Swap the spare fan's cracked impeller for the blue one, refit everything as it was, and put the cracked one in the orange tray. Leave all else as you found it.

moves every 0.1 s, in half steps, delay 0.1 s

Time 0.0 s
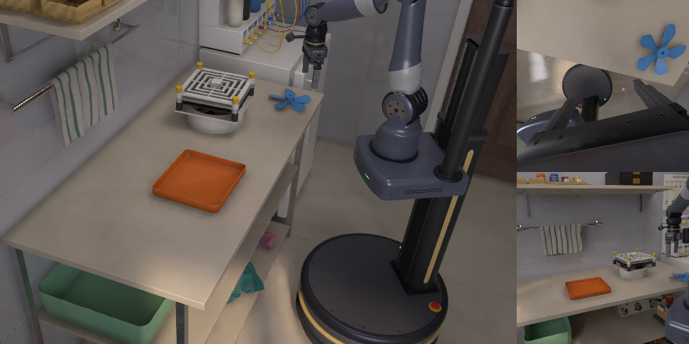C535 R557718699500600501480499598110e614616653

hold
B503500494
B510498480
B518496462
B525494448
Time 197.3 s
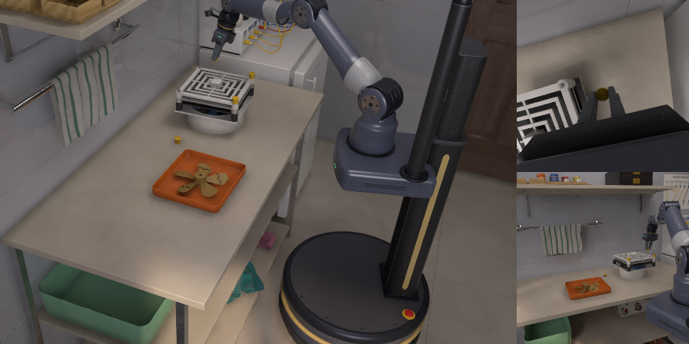C535 R471727756474596507526500597022e550658698

R455438442
R449456436
R457484446
R470508459
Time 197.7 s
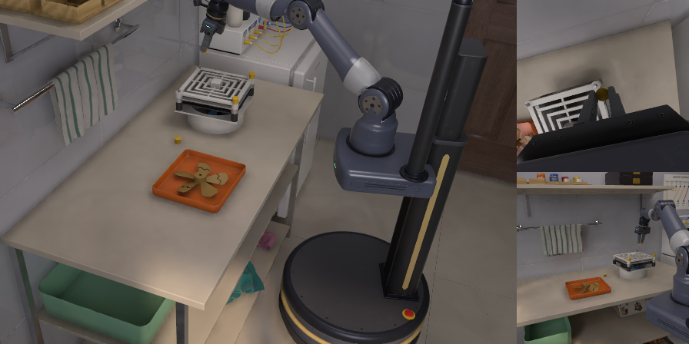C535 R461715744474596507526500597022e546656692

R487524479
R498530494
R502526500
R502518500
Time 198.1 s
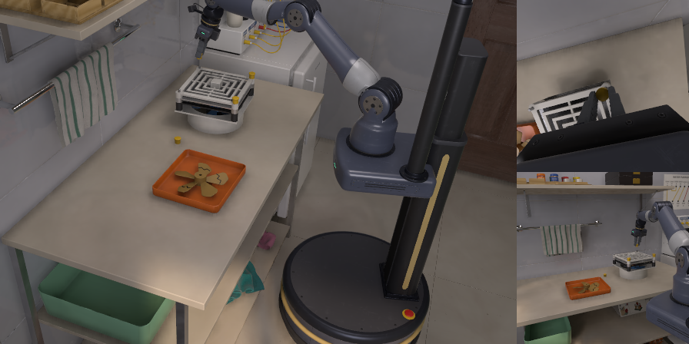C535 R458721740474596507526500597022e544657690

R504506500
hold
hold
R502498498
hold
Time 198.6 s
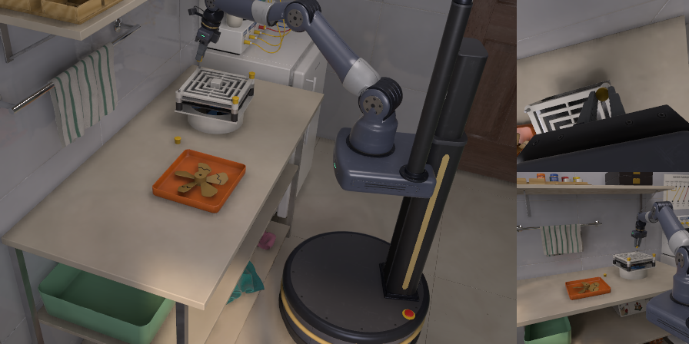C535 R458722740474596507526500597022e544657690

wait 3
R502512502
R502526504
R502528502
R502520500
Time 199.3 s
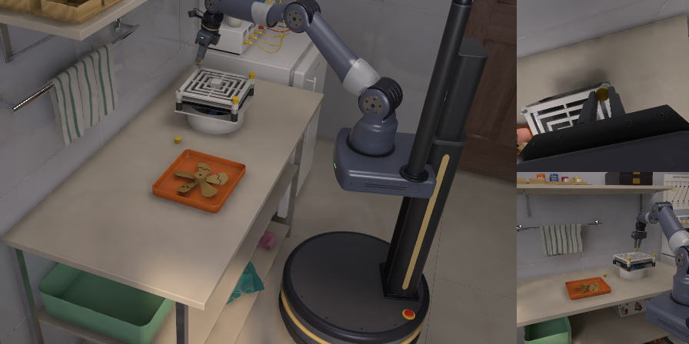C535 R458726740474596507526500597022e543658691

R502518500
R504520500500500500500
R504522500
hold
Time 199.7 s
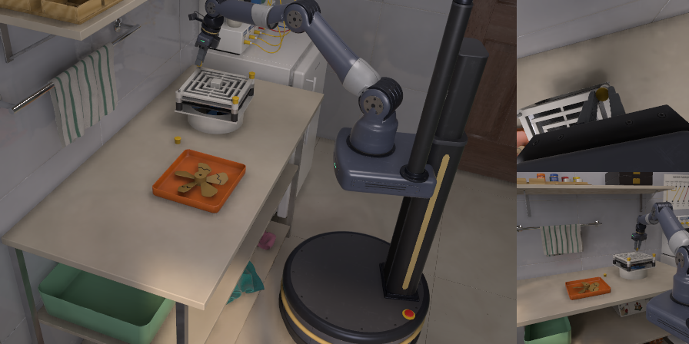C535 R458728740472596508526500597022e543658691

hold
R498506498
R498492498
R498490496
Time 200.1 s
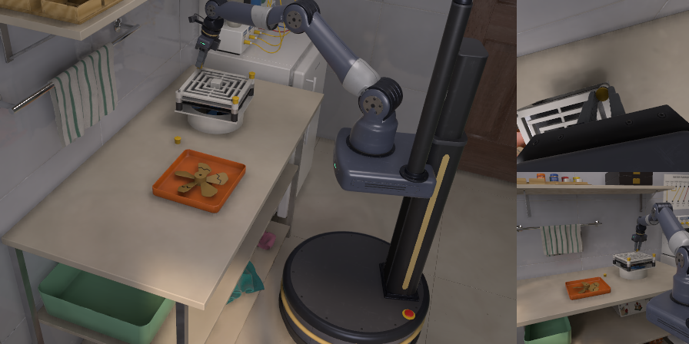C535 R458730741474596507526500597022e543659691

R500492496
R502494496
R504496496
R506496498
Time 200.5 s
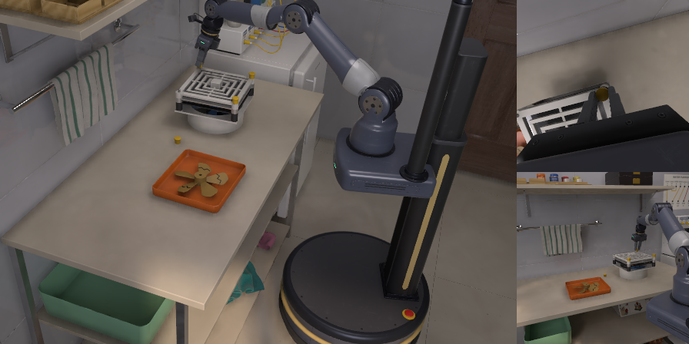C535 R458729740474596507526500597022e543659691

R506496500
R506496502
hold
R502496504
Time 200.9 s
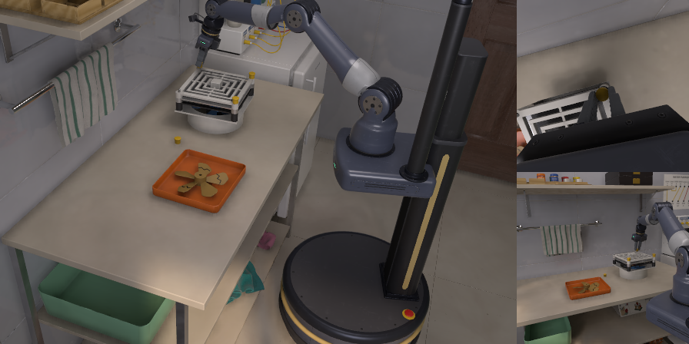C535 R458729741473596507526500597022e543658691

R500496504
R498496502
R498498500
R498498498
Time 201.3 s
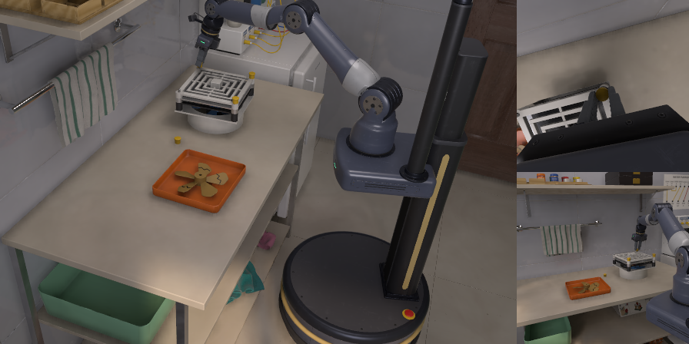C535 R458729741474596507526500597022e543660691

hold
R500496498
R502496498
hold
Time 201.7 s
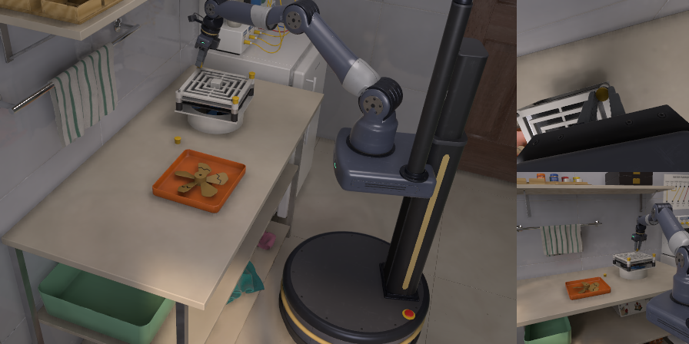C535 R458729741474596507526500597022e543659691

R502498500
hold
hold
R502504500
R502510500
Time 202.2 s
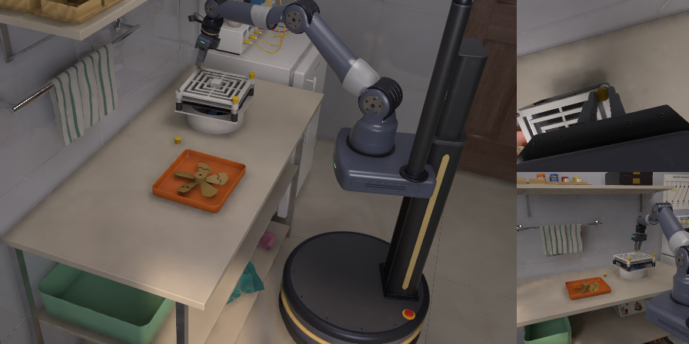C535 R458729741474596507526500597022e543659691

R502510500
hold
hold
R500512500
R500518500
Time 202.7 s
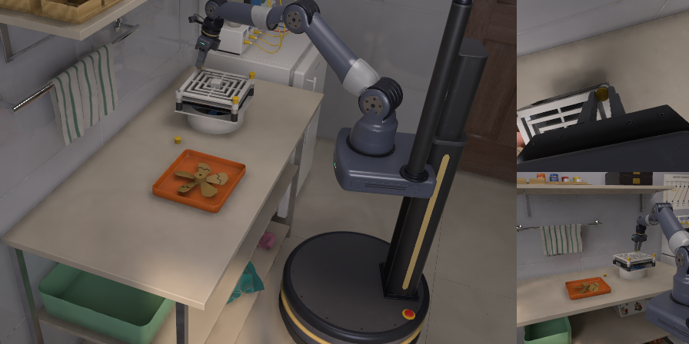C535 R458730741473596507526500597022e543659691

R500526500
R502530500
R500532500
hold
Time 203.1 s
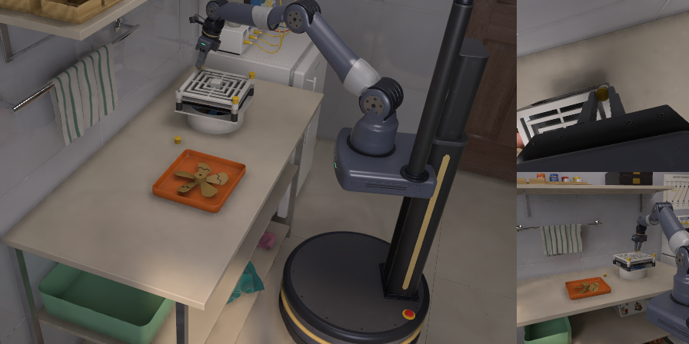C535 R458730741472596508526500597022e543659691

hold
R500512500
R500496500
R500492500
hold
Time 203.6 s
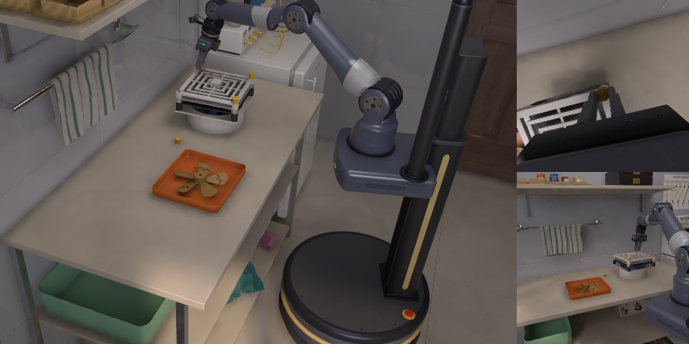C535 R458730741474596507526500597022e543659691

hold
R500492500500500502518
hold
hold
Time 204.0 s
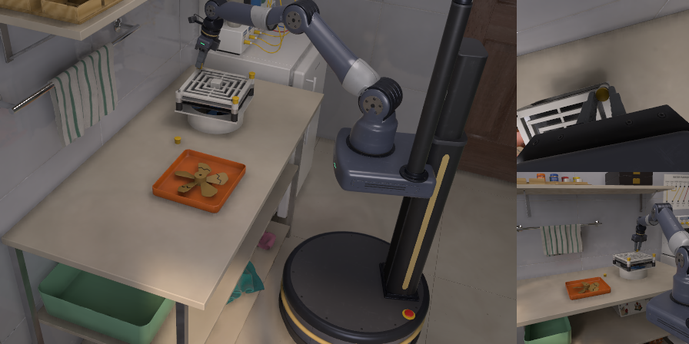C535 R458729741474596507526500597033e543659691

hold
hold
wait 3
R502470492
R499446478
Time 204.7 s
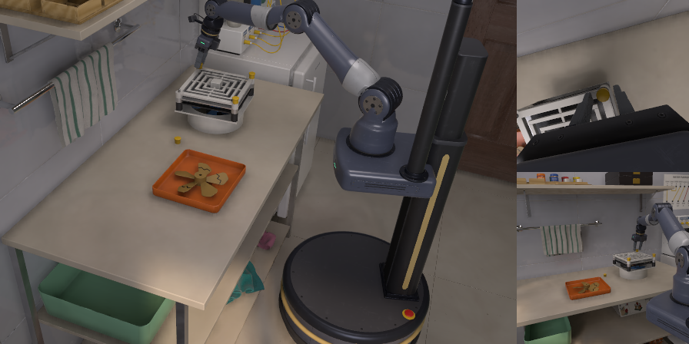C535 R458729741474596507526500597040e543659691

R491452444500500498500
R488480412500500494500
R485496397500500494500
R485498397498500496500
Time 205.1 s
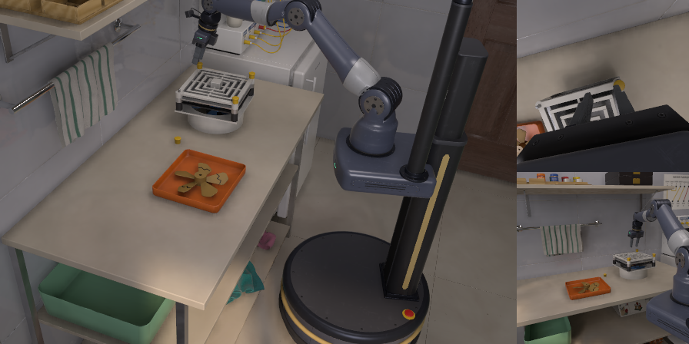C535 R456722730475597507526500597040e543654685

R485498397498500496500
R487498397498500496500
R487500397498500496500
R485500397498500496500
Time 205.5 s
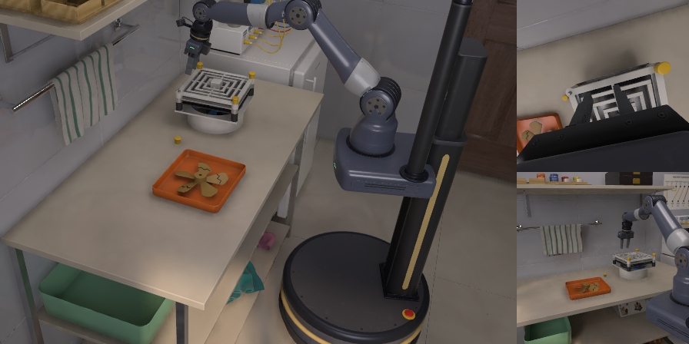C535 R452722707478597506526500597040e542649674

R485498395500500494500
R487502399500500494500
R487516404498500496500
R488534408498500496500
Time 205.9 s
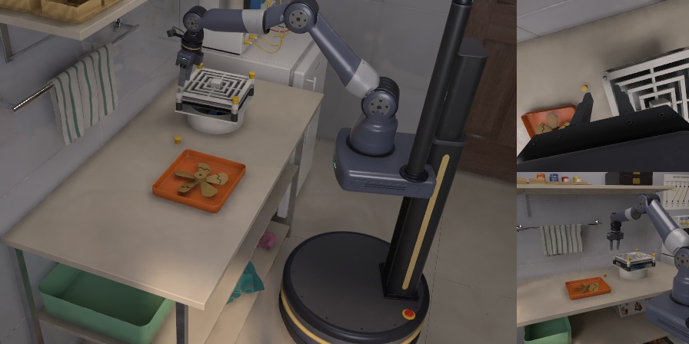C535 R448722683482598505526499596040e539649662

R490560426498500494500
R495582446498500494500
R498594466
R501594476
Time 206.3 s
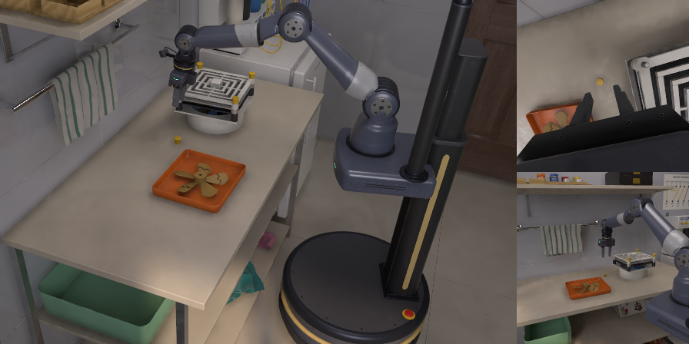C535 R446734669486599504527500596040e535653657

R501584488
R502570496500500498500
R502550500
R502534500
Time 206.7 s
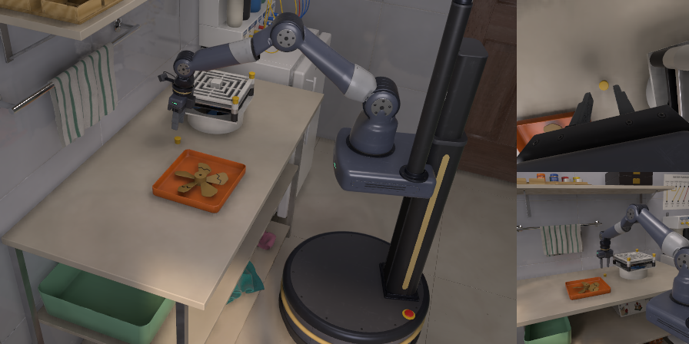C535 R446753666487599504526499596040e530661656

R502522500
R502516500
R502510502
hold
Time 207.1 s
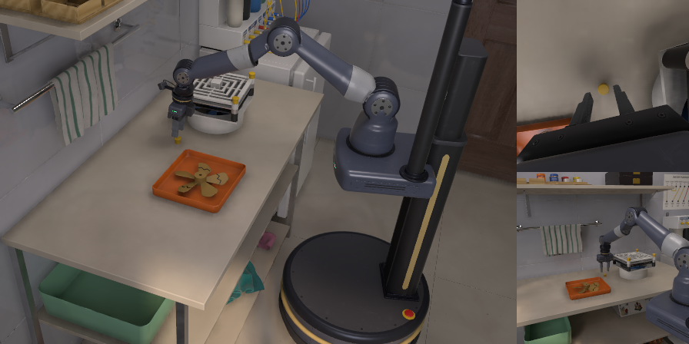C535 R446759666487599504526499596040e528663656

R502500500
hold
hold
hold
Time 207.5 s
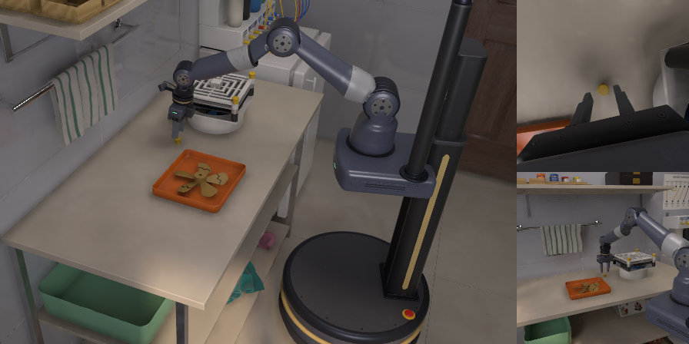C535 R446760666487599504526499596040e528664656

hold
hold
R502500504
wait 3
R500514498
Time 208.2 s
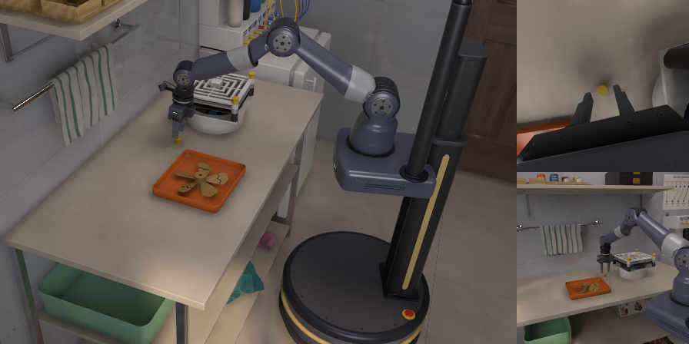C535 R446760666487599504526499596040e528664656

R500528498
R500530498
R502522500
R502512500
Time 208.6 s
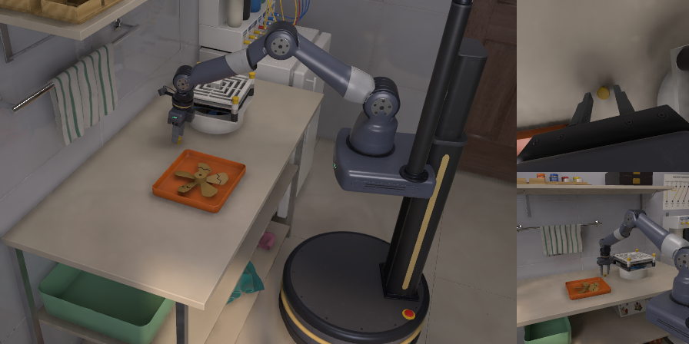C535 R445765666487599504526499596040e526667656

hold
hold
R502498500500500502460
hold
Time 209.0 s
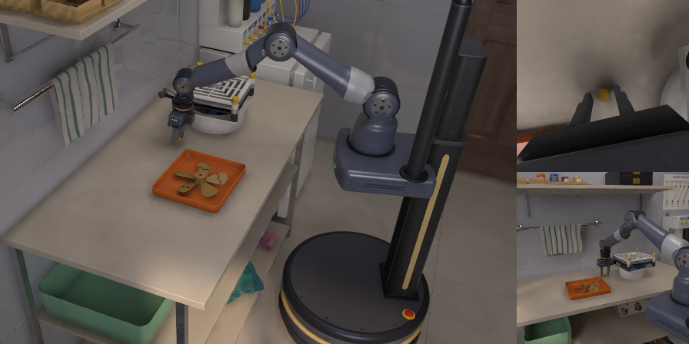C535 R445767666487599504526499596040e526668656

hold
hold
hold
hold
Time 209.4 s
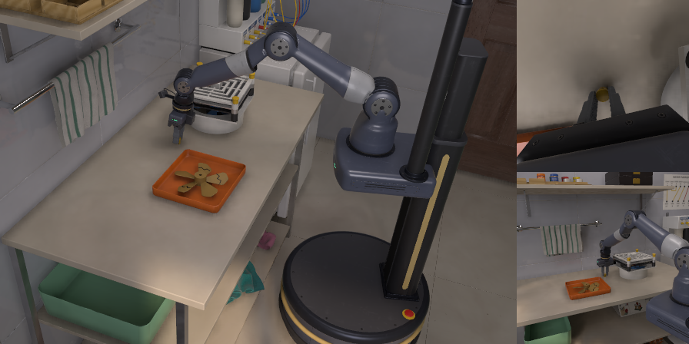C535 R445767665487599504526500596022e526667656

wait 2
R502470502
R502440502
R500416502
R500406502
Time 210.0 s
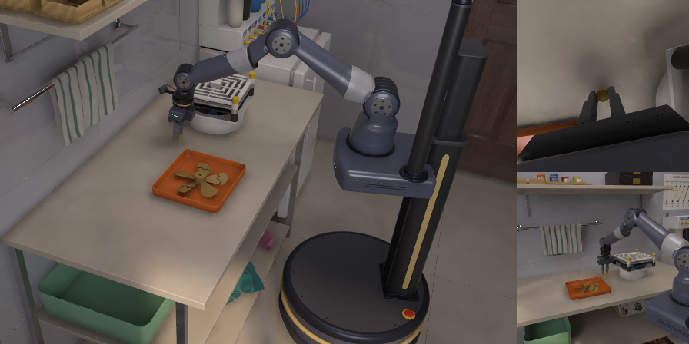C535 R445760666486599504526500596022e528664656

R500398508
R501402514
R499402522
R499406530
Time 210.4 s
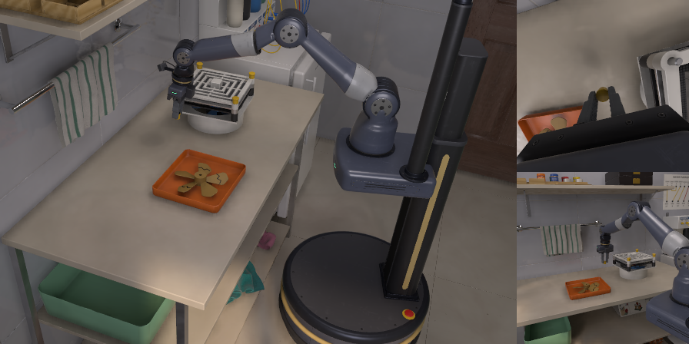C535 R445740667486599504526500596022e533656656

R500410544
R499418556
R497436568
R500452576
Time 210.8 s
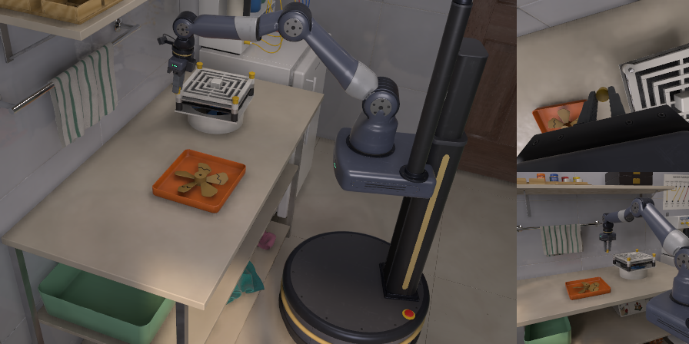C535 R445719678486599504527500596022e535653662

R499478568
R500502548500498500500
R501522526
R502528510
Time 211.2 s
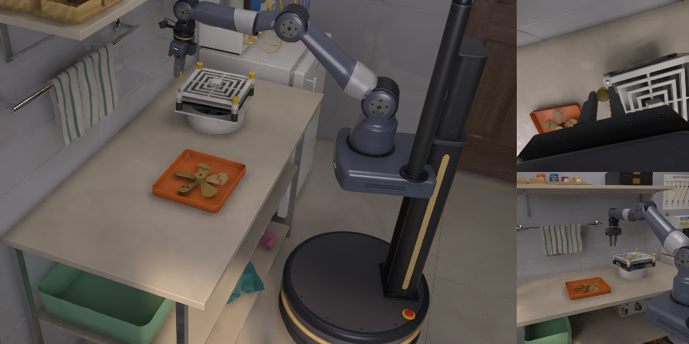C535 R445715690487599504526500597022e534657667

R502526500
R502518498
hold
R502500500
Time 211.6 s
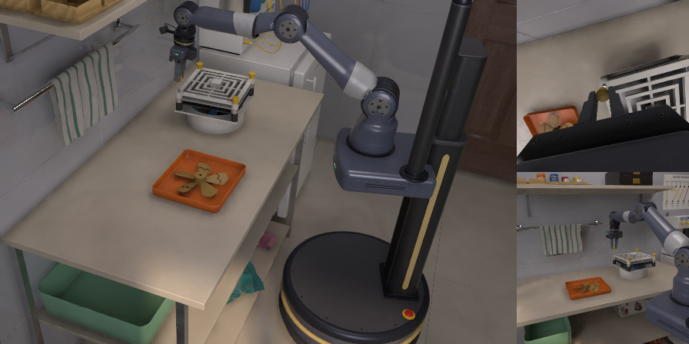C535 R445721691487599504526500597022e534657667

R502498500
hold
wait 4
R502516502
R504532502
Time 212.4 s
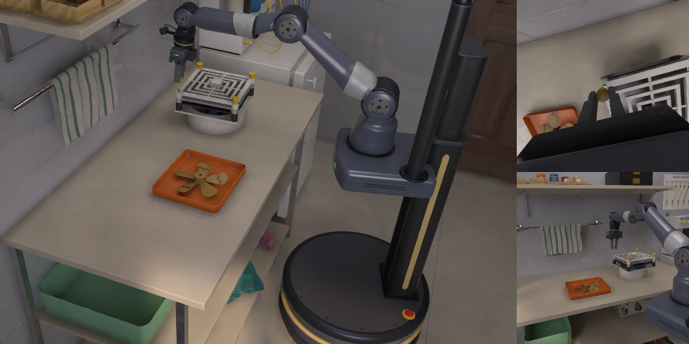C535 R444721691487599504526500597022e534657667

R504536502
R502526502
R502522502
R502518500
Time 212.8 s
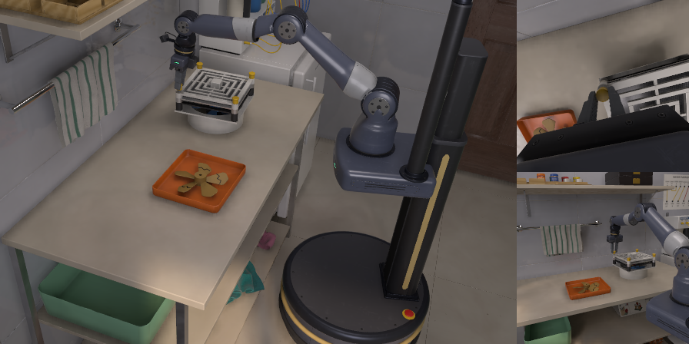C535 R445729691487599504526500597022e533659668

R502512500
hold
hold
R502510500
R502518500
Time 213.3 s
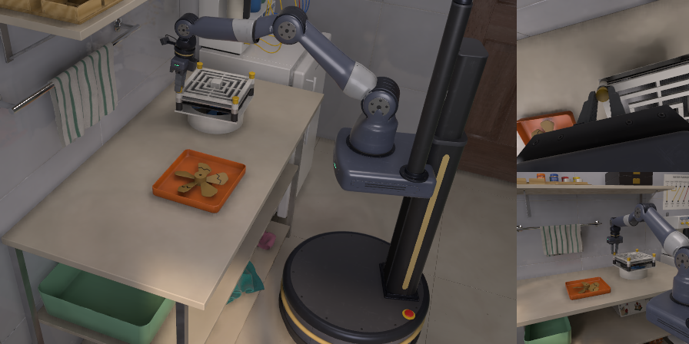C535 R445730691486599504526500597022e533659668

R502524500
R504530500
R504532500
hold
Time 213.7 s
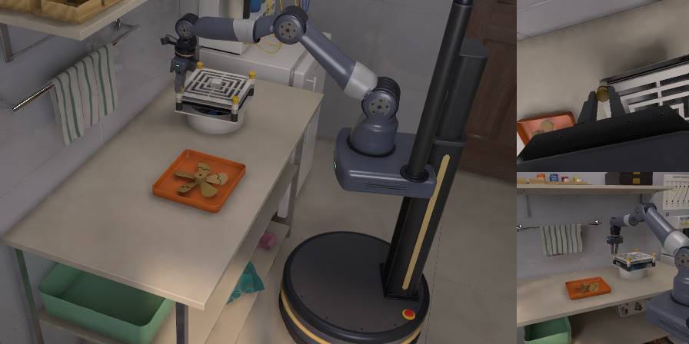C535 R445730691485599504526500597022e533658668

hold
R502512498
R502496498
R502492498
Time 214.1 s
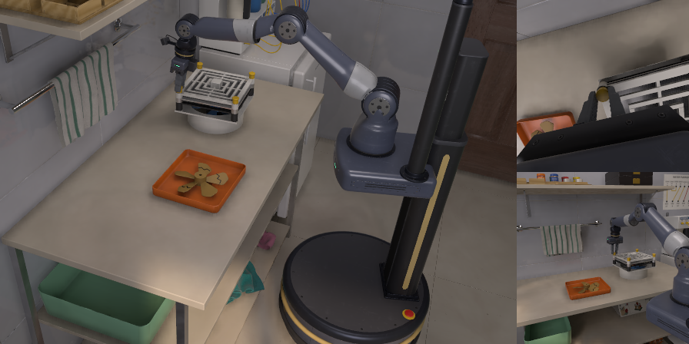C535 R445730691487599504526499597022e533659668

hold
hold
R502492500498500500518
hold
hold
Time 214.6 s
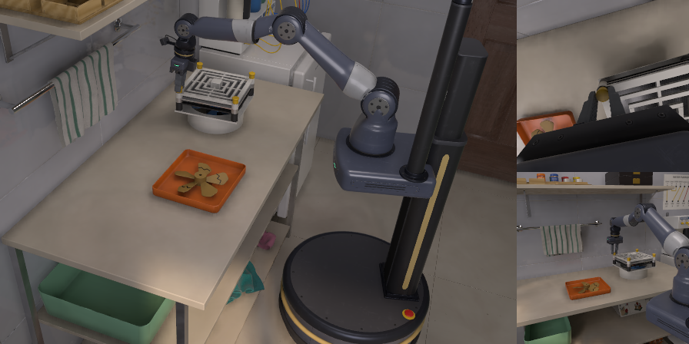C535 R445730691487599503526500597026e533659668

hold
R502500500
hold
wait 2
R502470500
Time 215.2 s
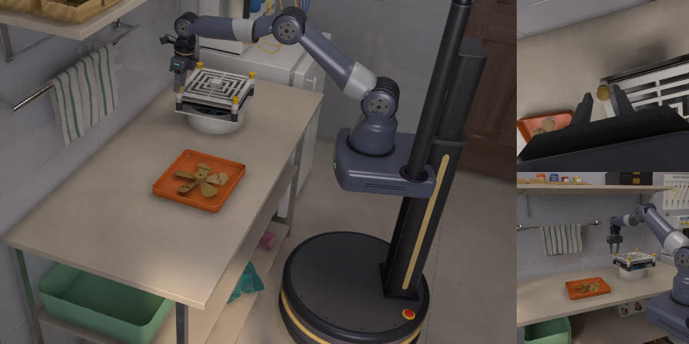C535 R445729691487599503526500597040e533659668

R506440500500500500540
R524424495500500496500
R547422488498500492500
R565432483497500488500
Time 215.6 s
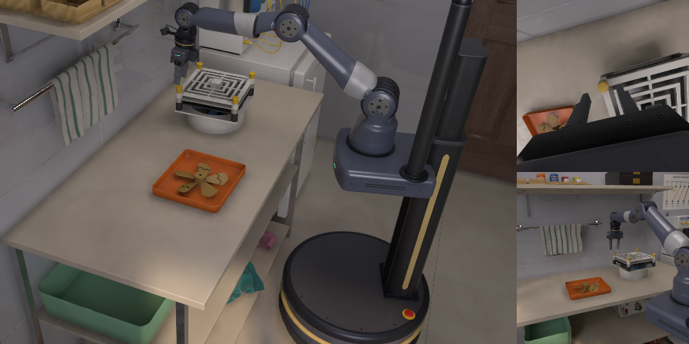C535 R447719691488599503526500597053e535656667

R577442480497500486500
R569456481495500486500
R557466485495500488500
R532482492
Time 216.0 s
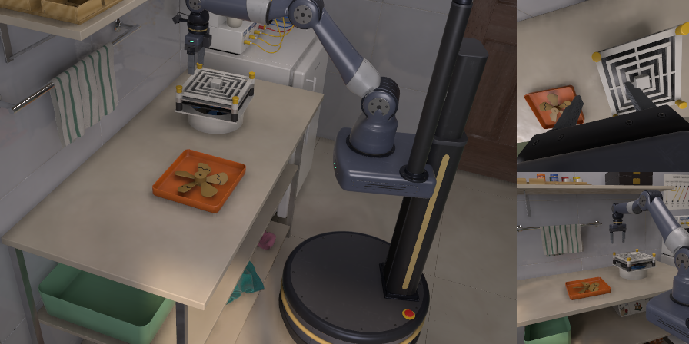C535 R461707687497600501526500597080e544644665

R512492497
hold
hold
hold
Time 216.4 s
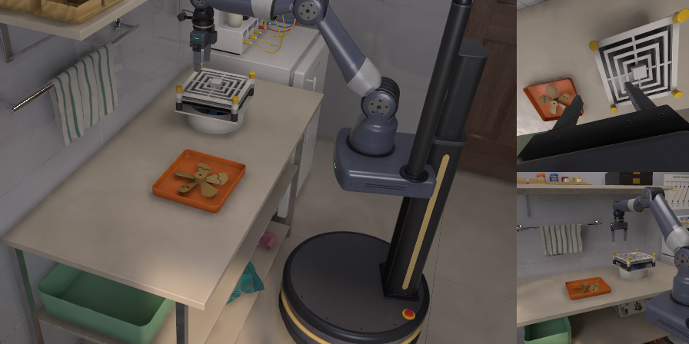C535 R465704686500600500526500597080e546641664

hold
hold
hold
hold
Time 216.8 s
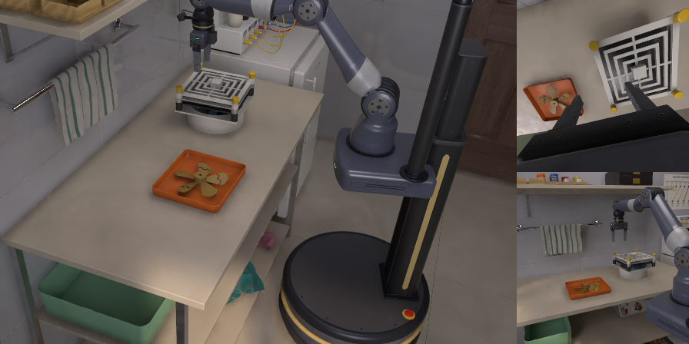C535 R465705686500600500526500597080e546641664

hold
